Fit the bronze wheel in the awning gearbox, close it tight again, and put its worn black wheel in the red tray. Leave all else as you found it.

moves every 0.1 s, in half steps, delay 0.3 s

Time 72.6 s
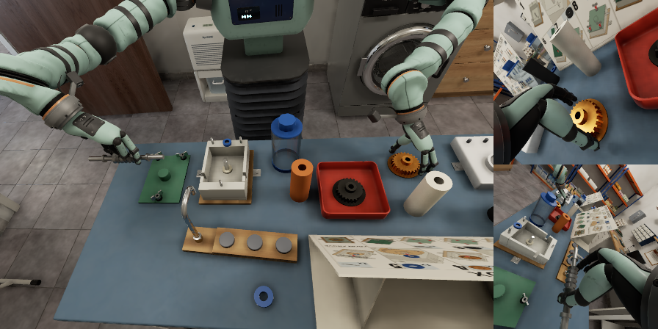C553 R428597329500600500593500463031t513510605i512569605m505538553e398575404 L590645351500600500444500583075t513505605i518417605m503417605e625575423

Lt500497500i500502500m500503500
Lt500495500i500505500m500505500
hold
Lt500496500i500504500m500505500
Lt500496500i500504500m500505500
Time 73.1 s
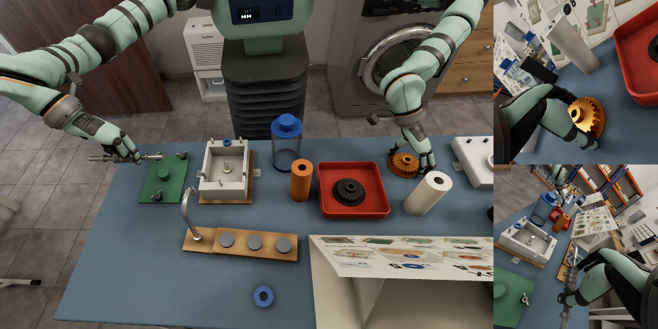C553 R428597329500600500593500463031t513510605i512569605m505538553e398575404 L590646351500600500444500583072t513503605i517418606m504418605e625576423

Lt500496500i500504500m500505500
Lt500501500i500504500m500505500
Lt500494500m500501500
Lt501480499i500512500m500505499
Lt502466496i500520499m500509499
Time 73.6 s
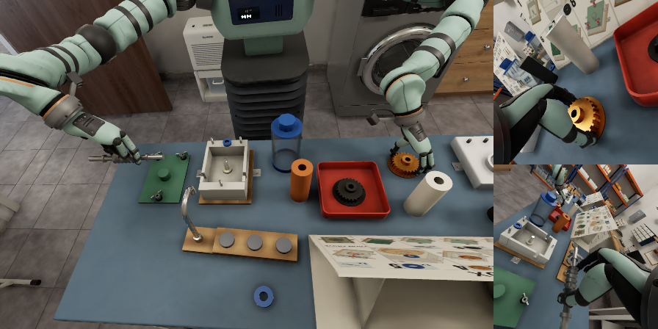C553 R428597329500600500593500463031t513510605i512569605m505538553e398575404 L590646351500600500444500583059t513497605i518425605m503426605e625576423

Lt502464494i499522498m500511498
Lt502464493i499524497m500513498
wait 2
L501476501t501465493
L501454501
L500430500
L499410501
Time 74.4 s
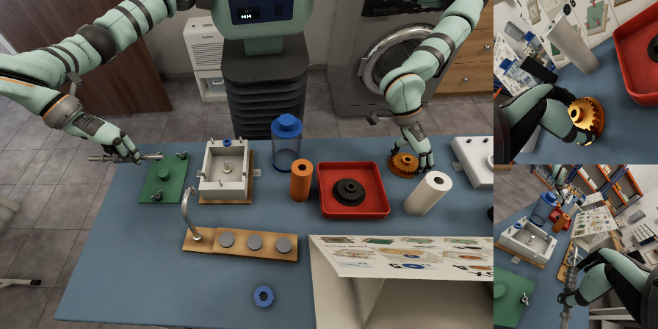C553 R428597329500600500593500463031t513510605i512569605m505538553e398575404 L590646351500600500444500583057t514495605i518426605m503426605e625576423

L499396504500498500500
L497386503
L499384501500498500500
L499384501
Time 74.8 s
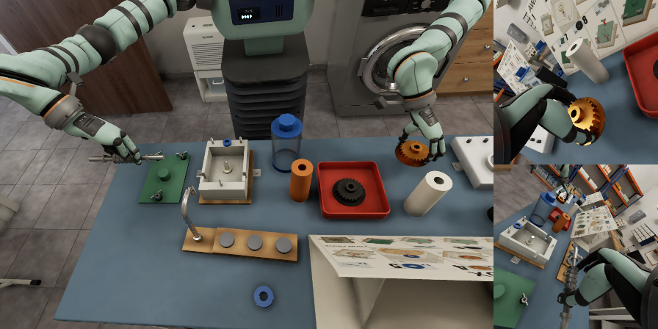C553 R428597329500600500593500463031t513510605i512569605m505538553e398575404 L590631351500600500444500583057t513495605i518426606m503426605e626570425

L486388501500498500500
L468394503501496499500
L438418503e468470455
L411446503500498500500e456476441
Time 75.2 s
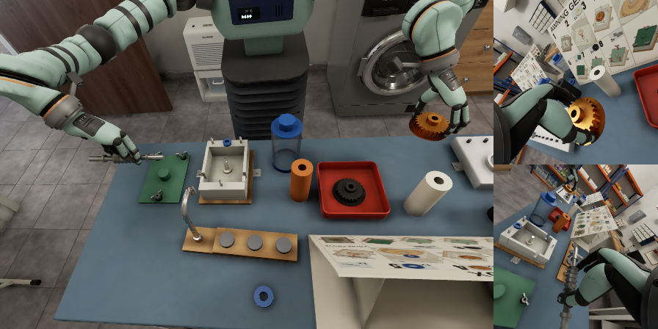C553 R428597329500600500593500463031t513510605i512569605m505538553e398575404 L590607351500600500442500582057t513495605i518426606m503426605e627559427

L395470503500498500500
L391486504500496500500
L390494506
L390492506
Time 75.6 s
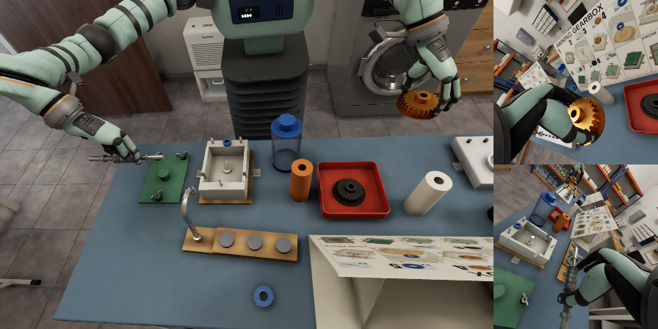C553 R428597329500600500593500463031t513510605i512569605m505538553e398575404 L575593351500600500441500580057t512495605i518426606m503426605e621553419

L390494506499498501500
L391494507
L391492507500498500500
L393492506e399492457
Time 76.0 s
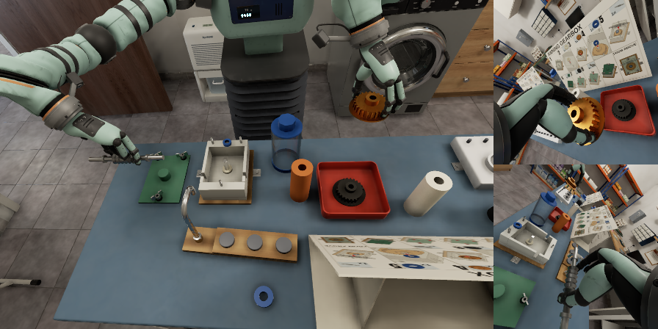C553 R428597329500600500593500463031t513510605i512569605m505538553e398574404 L550593351500600500439500579057t512495605i518426606m503426605e606549404

L393492506
L393494506499498501500e394484477
L393492506e390478488
L394494507499498501500e392488495
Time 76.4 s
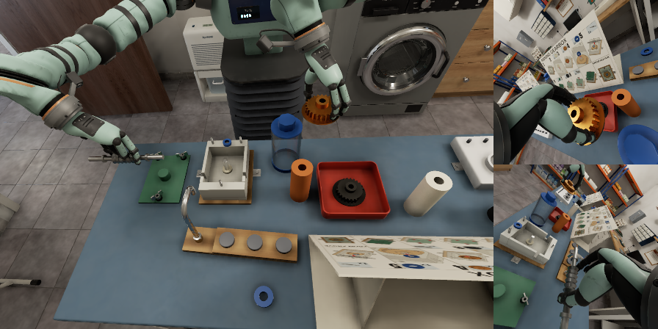C553 R427597329500600500593500463031t513510605i512569605m505538553e398575404 L526593351501600501438500578057t512495605i518426606m503426605e585545394

L394492507e392500500
L396492506e394514504
L396498506500498503500e392520513
L398508506e393530520
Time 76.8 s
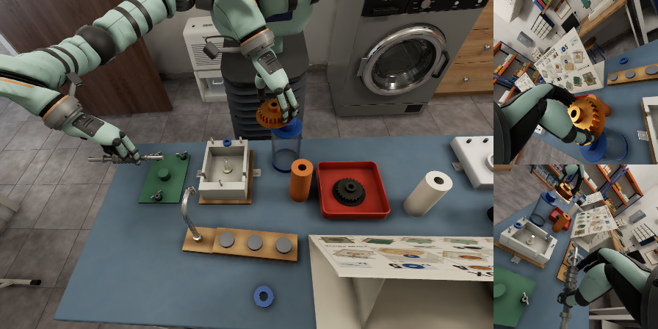C553 R427597329500600500593500463031t513510605i512569605m505538553e398575404 L502593352501600500436500577057t512495605i518426606m503426605e561541391

L415534505497498503500
L437562505
L465584503499498501500
L490596502499498501500
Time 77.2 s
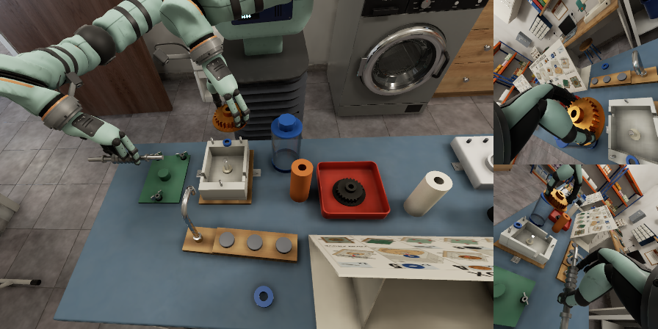C553 R427597329500600500593500463031t513510605i512569605m505538553e398575404 L478595352501600501435500576057t512495605i518426606m503426605e536544394

L503592503
L506580503499498501500
L506560503t503465493i498524497m502513498
L504540504
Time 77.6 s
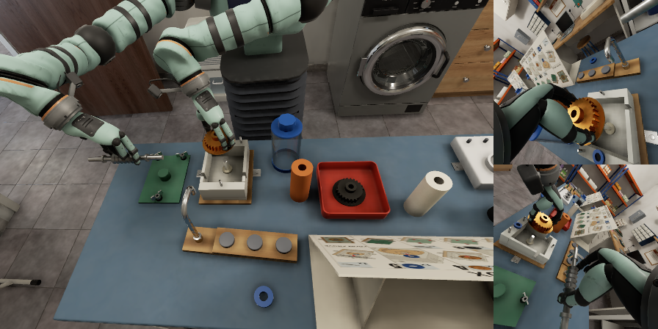C553 R427597329500600500593500463031t513510605i512569605m505538553e398575404 L471615352501600501433500575057t512495605i518426606m503426605e525557396

L504518504
L503502503
hold
hold
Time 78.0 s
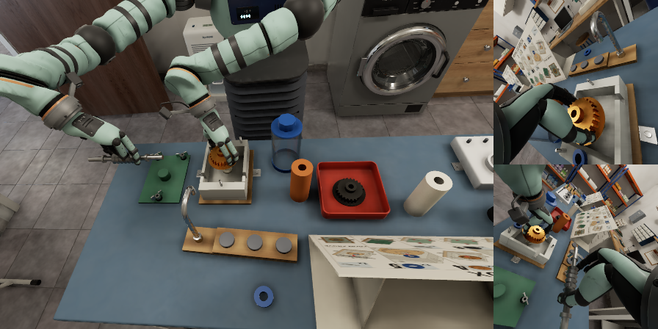C553 R427597329500600500593500463031t513510605i512569605m505538553e398575404 L471628352500600500433500574057t513495605i517426605m504426605e524566396

hold
hold
L504492504
L507492504
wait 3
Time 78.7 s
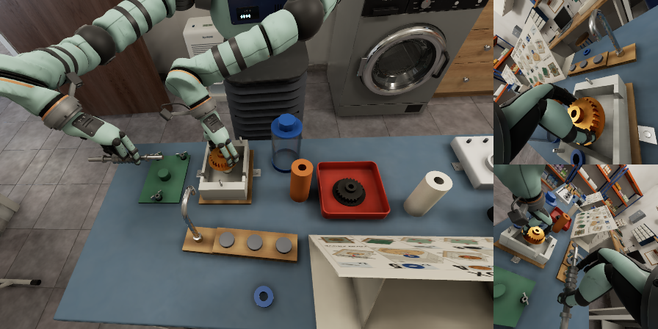C553 R427597329500600500593500463031t513510605i512569605m505538553e398575404 L471628352500600500433500574057t513495605i517426605m504426605e524567396

L502500504
L502508504
L503508505
L503506505
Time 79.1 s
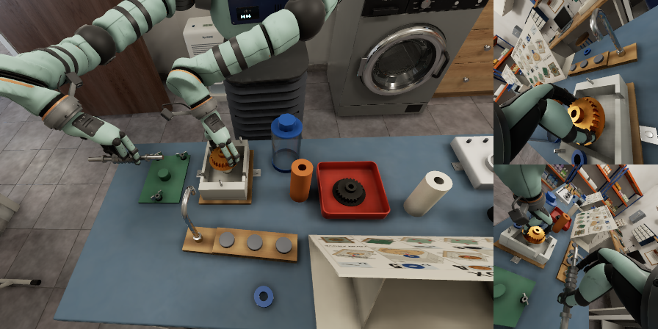C553 R427597329500600500593500463031t513510605i512569605m505538553e398575404 L471628352500600500433500574057t513495605i517426605m504426605e524567396

L503504503
L503504503
hold
hold
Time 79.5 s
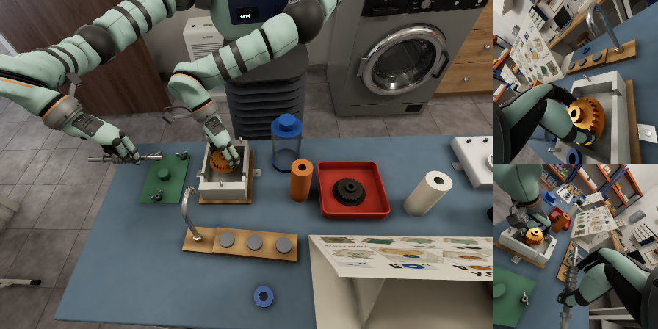C553 R427597329500600500593500463031t513510605i512569605m505538553e398575404 L471631353500600500433500574057t513495605i517426605m504426605e524569396

hold
L503504503
L503516503
L503520505
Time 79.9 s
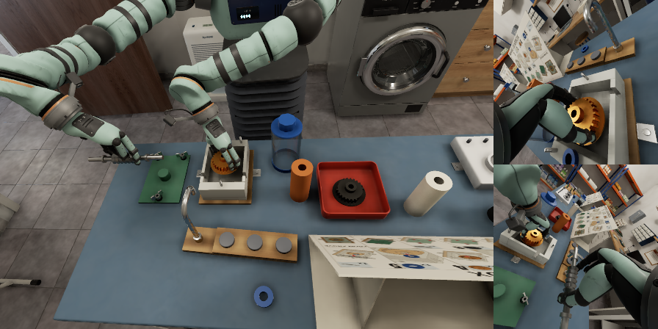C553 R427597329500600500593500463031t513510605i512569605m505538553e398575404 L471633352500600500433500574057t513495605i517426605m504426605e524570396

L503520505
L503514503
L503508503
hold
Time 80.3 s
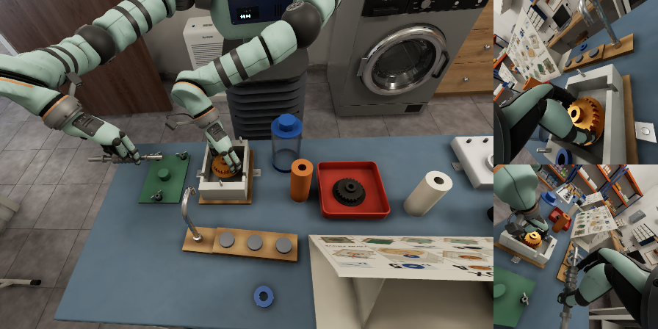C553 R427597329500600500593500463031t513510605i512569605m505538553e398575404 L471637353500600500433500574057t513495605i517426605m504426605e523572397

hold
hold
L503496503
L503500503t501473496i500518498m501510499
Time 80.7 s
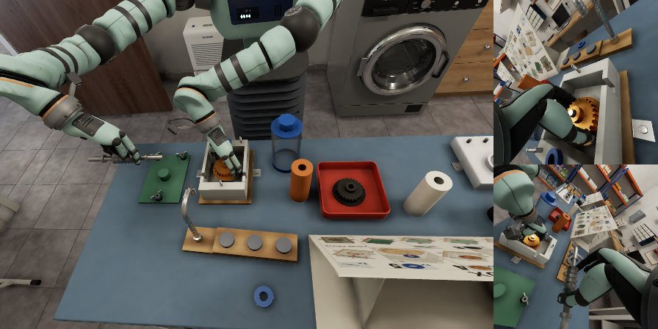C553 R427597329500600500593500463031t513510605i512569605m505538553e398575404 L471640352500600500433500574057t513495605i517426605m504426605e522574398

Lt500491500i500506500m500503500
Lt500501500i500499500m500499500
Lt500501500i499498500
Lt500501500i499498500m500498500
Lt500501500i500498500m500497500
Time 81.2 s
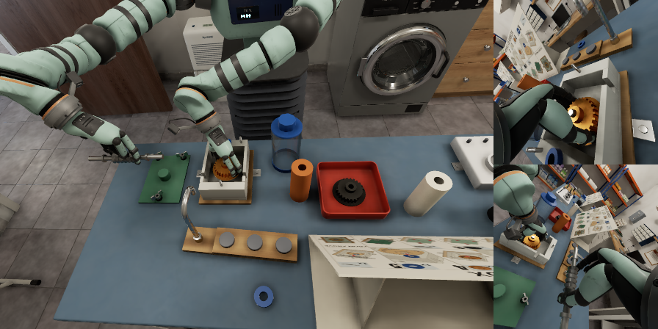C553 R427597329500600500593500463031t513510605i512569605m505538553e398575404 L471640352500600500433500574060t513498605i518424605m503425605e522575398

Lt500505500i500495500m500494500
Lm500494500
Lt500502500i500498500m500494501
Lm500499500
L504492504t500498500m500501500
L503474505t500490501i500506501m500505500
L502454504500502500500t500480501i500513501m500508500
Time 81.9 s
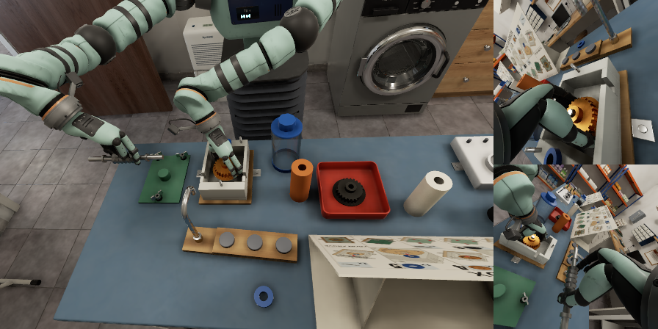C553 R427597329500600500593500463031t513510605i512569605m505538553e398575404 L471641352500600500433500574071t513503605i517419605m503419605e522575398

L504452504500512500500t501469497i500521500m500512499
L503460505500522500500t500502499i501500499m500503500
L503470505500530500500t500506499i501499499m500505500
L502480507500534500500t499506500i500500499m500505500
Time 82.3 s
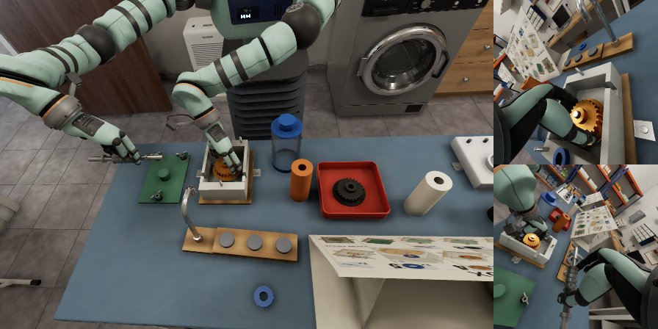C553 R427597329500600500593500463031t513510605i512569605m505538553e398575404 L471636353500600500433500574058t513494605i517425606m503423605e523572397

L502484507500536500500i500504499m500505500
L503484508500536500500t500497500i500505500m500505500
L503484508501536501500t501491499i500506500
L502484507501536501500t502479495i500513498m500507499
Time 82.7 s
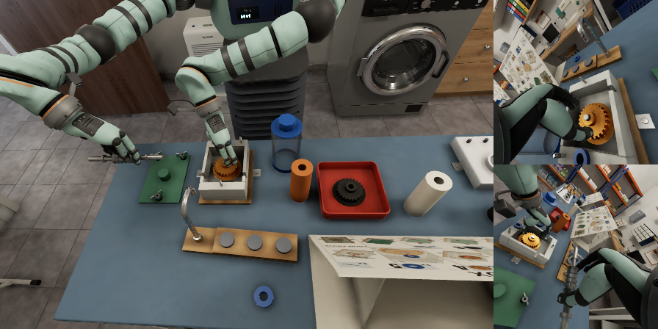C553 R427597329500600500593500463031t513510605i512569605m505538553e398575404 L471630353500600500451500587045t513489605i518431605m503430605e530567393

L502482507500536500500t500497500i500502500m500501500
L502482507500536500500t499507501i500496500
L502486507500534500500i500493501
L502488507500530500500
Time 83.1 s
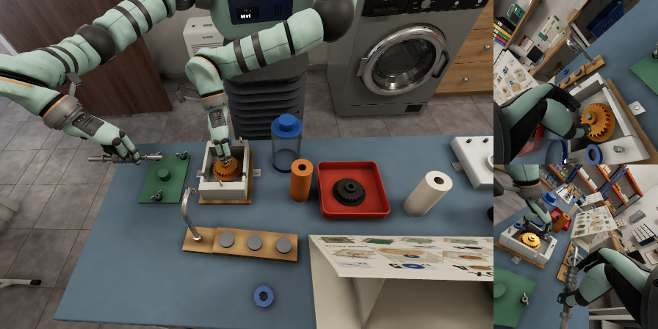C553 R427597329500600500593500463031t513510605i512569605m505538553e398575404 L471627355500600500477500597028t514479604i518439605m503436605e538566390

L503490505500518500500
hold
hold
hold
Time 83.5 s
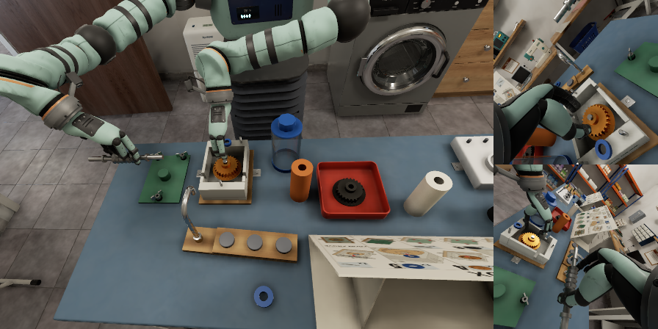C553 R427597329500600500593500463031t513510605i512569605m505538553e398575404 L471624356500600500503500600036t512484605i518436605m503436605e545566388

hold
L504500517
L505504534
L505508548
L506512554
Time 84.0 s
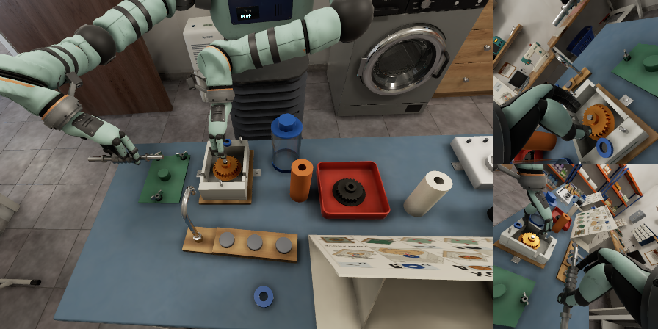C553 R427597329500600500593500463031t513510605i512569605m505538553e398575404 L471624356500600500505500600037t512485605i518436605m503436605e546566388

L505516539
L504520520
L503520508
L503516503
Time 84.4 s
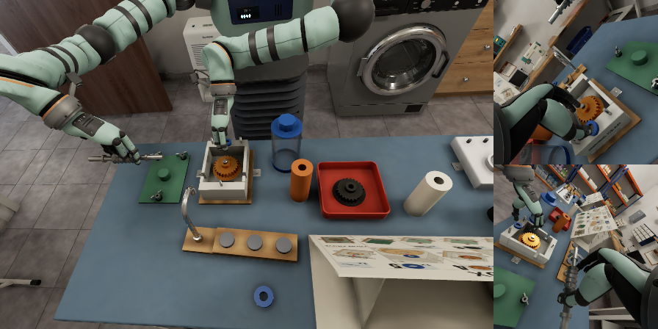C553 R427597329500600500593500463031t513510605i512569605m505538553e398575404 L472626365500600499505501600037t512485605i518436605m503436605e546566388

L501508501
hold
hold
Lt500496500i500502500m500502500
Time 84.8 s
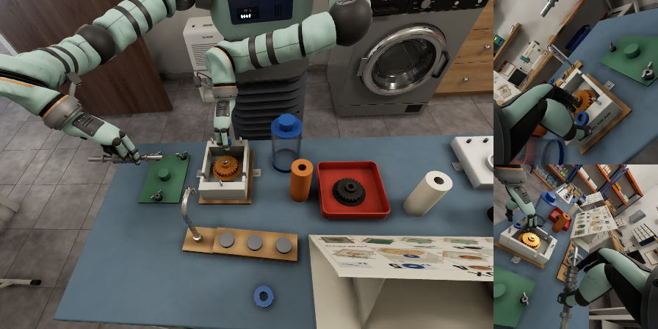C553 R427597329500600500593500463031t513510605i512569605m505538553e398575404 L472632367500600500505500600037t512485605i518436605m503436605e546569388

Lt500494500i500505500m500504500
Lt500494500m500504500
Lt500495500i500504500m500504500
Lt500495500i500504500m500504500
Lt500496500i500504500m500504500
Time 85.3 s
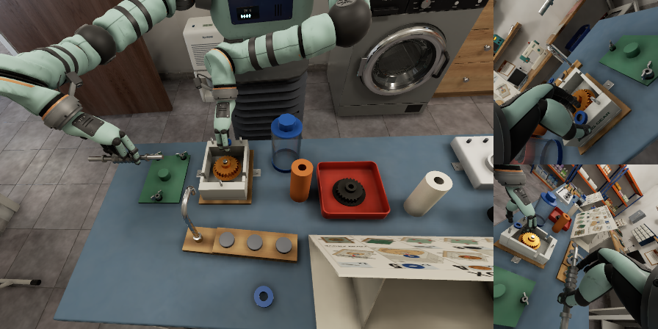C553 R427597329500600500593500463031t513510605i512569605m505538553e398575404 L472632367500600500505500600033t512483605i518438605m503437605e546569388

Lt500496500i500504500m500504500
Lt500496500i500504500m500504500
Lt500495500i500505500m500504500
Lt500499500i500501500m499500500
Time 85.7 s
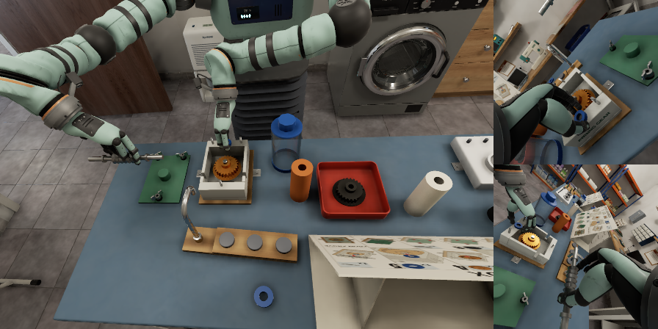C553 R427597329500600500593500463031t513510605i512569605m505538553e398575404 L472632367500600500505500600021t513477605i518443605m503442605e546569388

L503498503t500495498i500502499m500501499
Lt501491497i500504498m500502499
hold
Li500505499m500503499
hold
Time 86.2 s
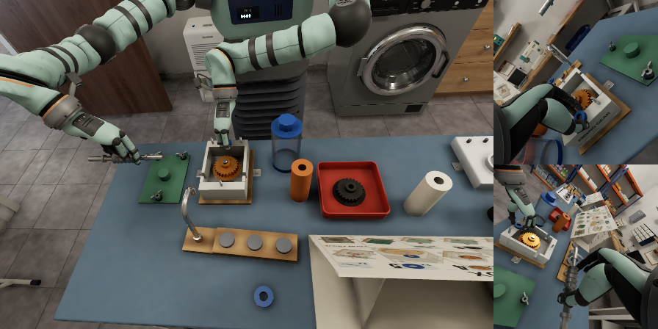C553 R427597329500600500593500463031t513510605i512569605m505538553e398575404 L472632367500600500505500600018t513476605i518446605m503444605e546569388

hold
hold
hold
L501498501
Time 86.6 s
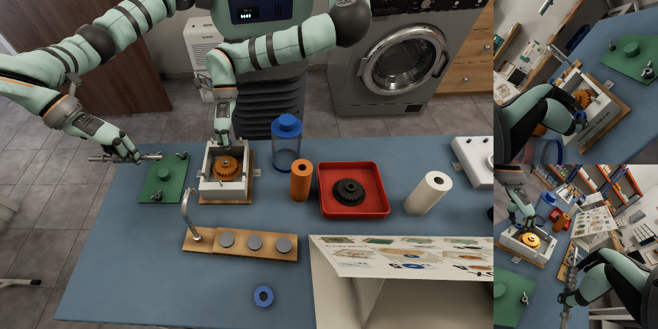C553 R427597329500600500593500463031t513510605i512569605m505538553e398575404 L472632367500600500505500600016t513474604i518446605m503444605e546569388

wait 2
L501486501
L501476496
L500480476
L499488456
L499494448
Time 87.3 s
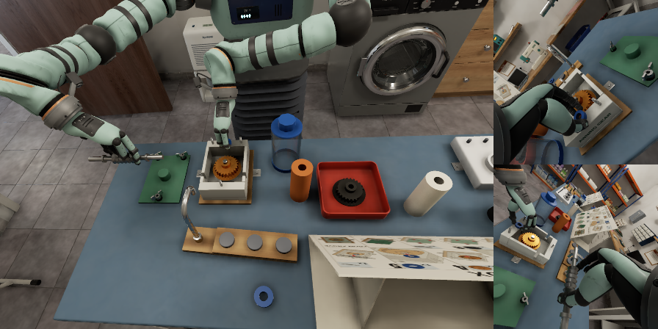C553 R427597329500600500593500463031t513510605i512569605m505538553e398575404 L472630367500600500505500600016t513474604i518446605m503445605e546568388

L497498446
L498504463
L501510484
L503506497
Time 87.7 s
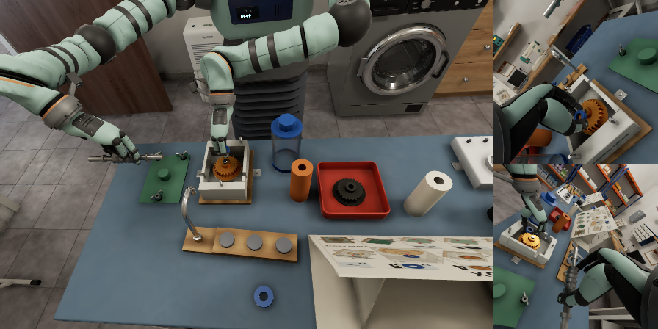C553 R427597329500600500593500463031t513510605i512569605m505538553e398575404 L471629357501600500505500600016t513474604i518446605m503445605e546568388

hold
hold
L502502504
L500508506
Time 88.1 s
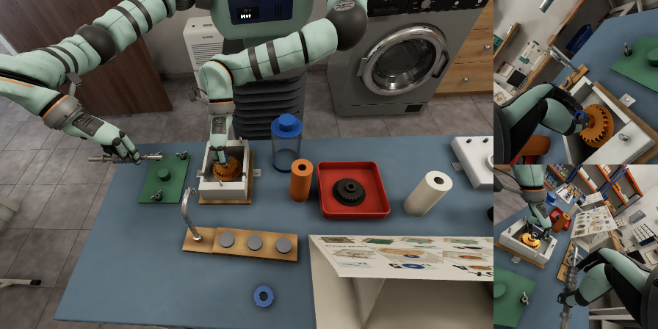C553 R427597329500600500593500463031t513510605i512569605m505538553e398575404 L471630353501600500505500600016t513474604i518446605m503445605e545571388

L502508504
L502508504
L502506504
L503504503
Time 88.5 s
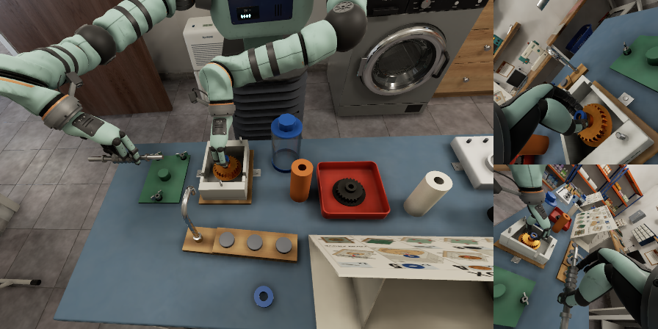C553 R427597329500600500593500463031t513510605i512569605m505538553e398575404 L471632353500600500505500600016t513474604i518446605m503445605e545571389

L503502503
hold
hold
Lt500495499i499504499m501503499
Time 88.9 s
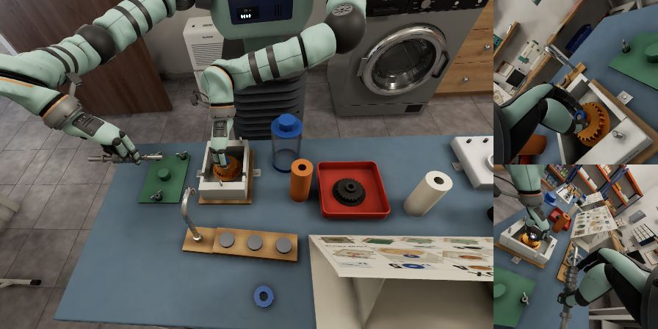C553 R427597329500600500593500463031t513510605i512569605m505538553e398575404 L471634353500600500505500600016t513474604i518446605m503445605e544573389

Lt500498500i500501500m500501500
Lt500501500i500499500m500499500
Lt500501500m500498500
Lt500502500i500498500m500498500
Lt500502500i500497500m500497500
Lt500506500i500494500m500494500
Lt500508500i500492500m500493500
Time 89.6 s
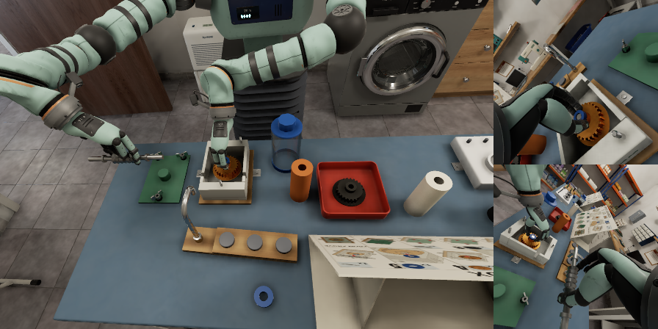C553 R427597329500600500593500463031t513510605i512569605m505538553e398575404 L471634353500600500505500600019t513476605i518445605m503443605e544573389

Lt500507500m500495500
Lt500505500m500498500
hold
hold
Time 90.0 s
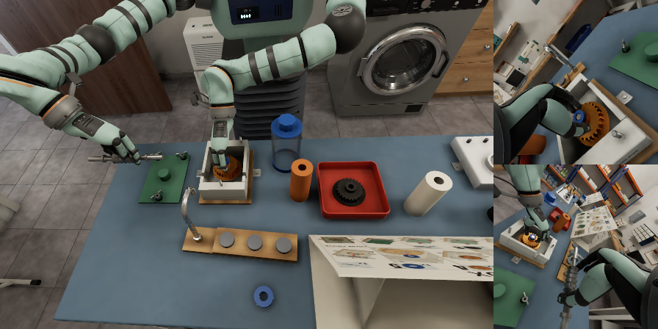C553 R427597329500600500593500463031t513510605i512569605m505538553e398575404 L471634353500600500505500600032t513482605i518438605m503437605e544573389

L503494503
L504476501
L504454501
L504430501500494500500
L506408500500486500500
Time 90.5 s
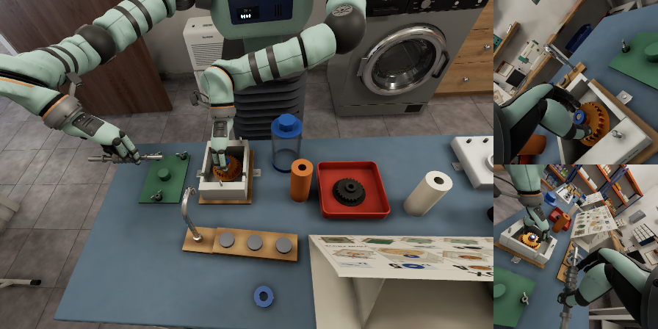C553 R427597329500600500593500463031t513510605i512569605m505538553e398575404 L471634353500600500505500600037t512485605i518436605m503436605e545573389

L504398501500480500500e488434505
L503398503500476500500e481430510
L504396501500472500500
R506496505 L508400500500470500500
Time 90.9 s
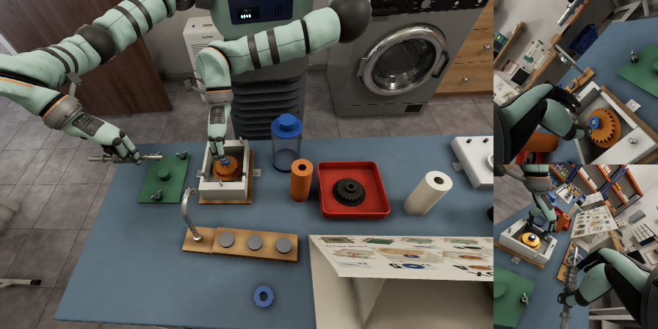C553 R427597329500600500593500463031t513510605i512569605m505538553e398575404 L471620353500600500500500600037t512485605i518436605m503436605e545564388

R520494507 L525412493500468500500
R540494512 L546426488500468500500
R568494520 L570450479500468500500
R589494526 L586472473501468499500
